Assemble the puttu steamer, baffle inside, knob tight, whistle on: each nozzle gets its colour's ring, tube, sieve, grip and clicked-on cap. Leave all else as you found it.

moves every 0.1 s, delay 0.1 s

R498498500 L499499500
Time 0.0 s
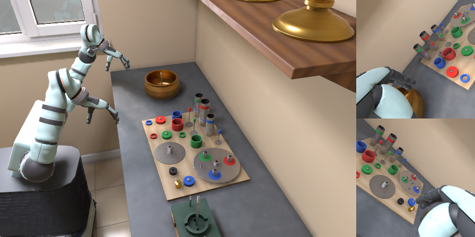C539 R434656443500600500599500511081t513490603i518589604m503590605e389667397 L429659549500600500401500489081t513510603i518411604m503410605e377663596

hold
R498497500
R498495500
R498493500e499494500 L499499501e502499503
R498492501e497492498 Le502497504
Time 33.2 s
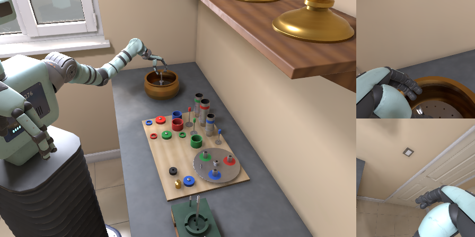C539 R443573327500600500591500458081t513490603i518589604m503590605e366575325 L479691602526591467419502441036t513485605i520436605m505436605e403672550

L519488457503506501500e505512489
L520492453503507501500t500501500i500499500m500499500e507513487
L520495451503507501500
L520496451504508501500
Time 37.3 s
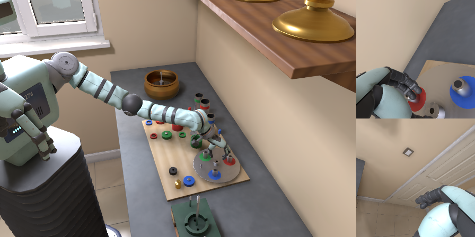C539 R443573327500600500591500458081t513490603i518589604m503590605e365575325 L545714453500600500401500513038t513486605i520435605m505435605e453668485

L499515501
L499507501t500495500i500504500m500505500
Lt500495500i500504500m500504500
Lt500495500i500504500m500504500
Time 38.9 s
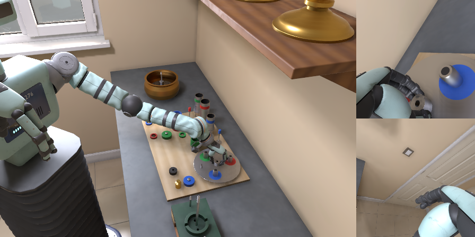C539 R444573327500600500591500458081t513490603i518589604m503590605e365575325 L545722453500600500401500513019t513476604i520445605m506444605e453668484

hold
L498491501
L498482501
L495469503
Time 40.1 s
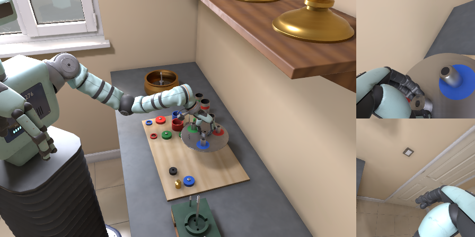C539 R444573327500600500591500458081t513490603i518589604m503590605e365575325 L529691470501600500400501510019t513476604i520445605m506444605e444678499

L469481541500497501500
L470484543
L470486545501498500500e482505527
L471488545501497500500
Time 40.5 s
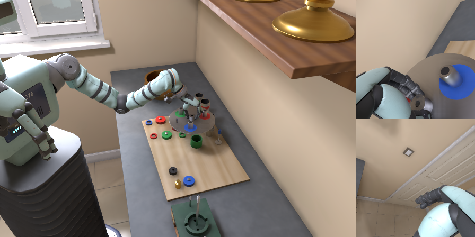C539 R444573327500600500591500458081t513490603i518589604m503590605e365575325 L516684489501600499400501507019t513476604i520445605m506444605e436683509

L472489546500497501500
L473490547500498501500
L474491547500498501500
L475493548501497501500
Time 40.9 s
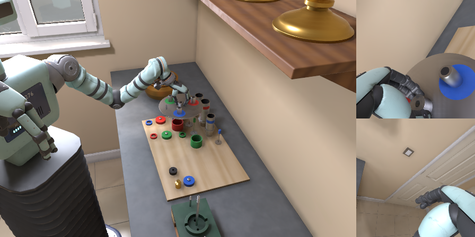C539 R444573327500600500591500458081t513490603i518589604m503590605e365575325 L504680509501600500400501503019t513476604i520445605m506444605e427684521

L477494549501497500500
L478494549500498500500e481499518
L478495549500498500500e483498515
L480496549501497500500e484497515
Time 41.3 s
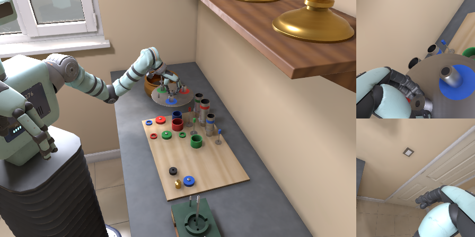C539 R444573327500600500591500458081t513490603i518589604m503590605e366575325 L495679530501600500400501499019t513476604i520445605m506444605e418684531

L481497550501497501500e486495515
L482498550500497501500t503474490
L483498550
L484499550501498500500
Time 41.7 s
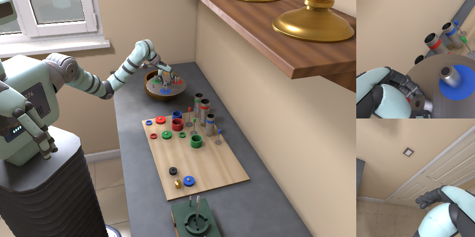C539 R444573327500600500591500458081t513490603i518589604m503590605e366575326 L487679553500600499400500495019t513476604i520445605m506444605e411682537

L486500551501497500500e498492509
L488500551501497500500
L489501550501497500500
L490502549
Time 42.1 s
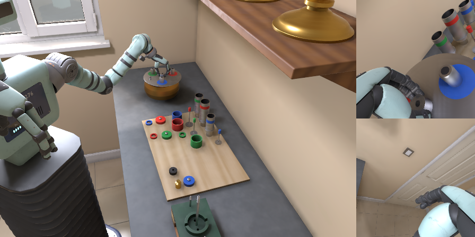C539 R444573327500600500591500458081t513490603i518589604m503590605e366575325 L481680576500600499400500492019t513476604i520445605m506444605e409678543

L492502547501498500500
L494503542501497500500
L496503536
L497503525
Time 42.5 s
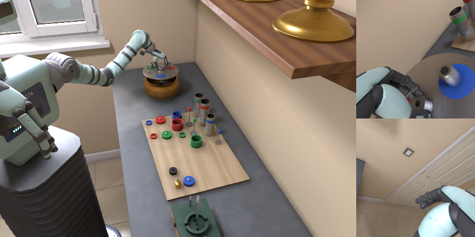C539 R444573327500600500591500458081t513490603i518589604m503590605e366575325 L478683597500600499401500489019t514476604i520445605m506444605e411670549

L498502515
L499500507501499500500
hold
hold
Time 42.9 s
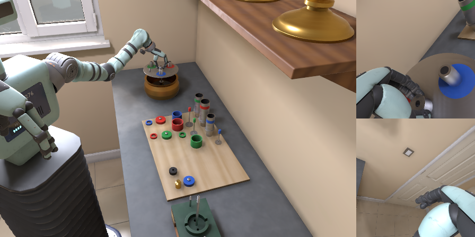C539 R444573327500600500591500458081t513490603i518589604m503590605e366575325 L478686605500600499401500488019t514476604i520445605m506444605e412665551

hold
hold
hold
L498496498
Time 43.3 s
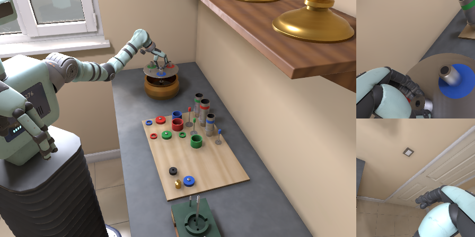C539 R444573327500600500591500458081t513490603i518589604m503590605e366575325 L478686605500600500401500488019t514476604i520445605m506444605e412665551

hold
hold
hold
L498498498501500499500
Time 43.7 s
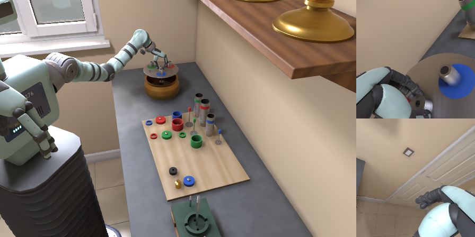C539 R444573327500600500591500458081t513490603i518589604m503590605e366575325 L478686605500600500401500487019t514476604i520445605m506444605e412666551

L498500497502500498500
L498502497e502506495
L499502498e503503497
L499502499
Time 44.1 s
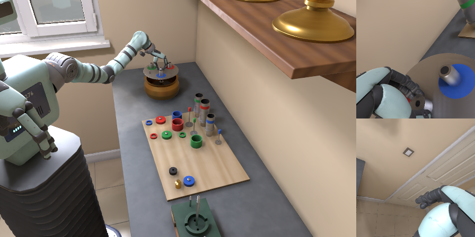C539 R444573327500600500591500458081t513490603i518589604m503590605e366575325 L478688604501600501401501487019t514476604i520445605m506444605e412668550

L498502499
hold
L498497499
hold
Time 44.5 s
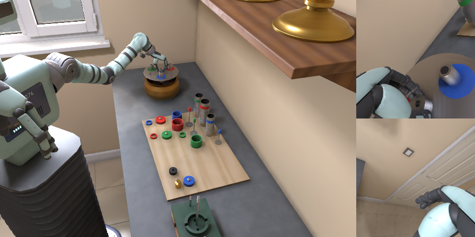C539 R444573327500600500591500458081t513490603i518589604m503590605e366575325 L478690604501600501401501487019t514476604i520445605m506444605e412669549

hold
L499503499
L499511499
L499514499
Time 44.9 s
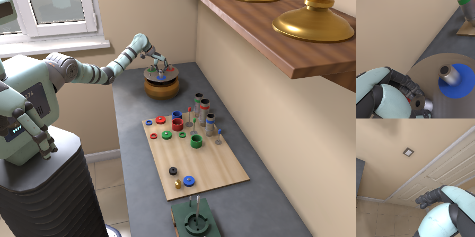C539 R444573327500600500591500458081t513490603i518589604m503590605e366575325 L478692604501600501401501487019t514476604i520445605m506444605e411669549

L498513499
L498508499
L498504499t501481493i499509497m499510496
L498501499t500493498i500503499m500503499
